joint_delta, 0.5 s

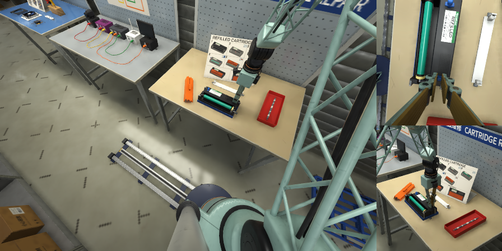R joints -22 42 111 0 27 -68, 699 269 90, 0 0 -100, 100 0 0, 12. Torso joints 148. Camera 35 245 759, 41 25 -88, 53 -85 0

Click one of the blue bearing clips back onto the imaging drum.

R498473537500490502488
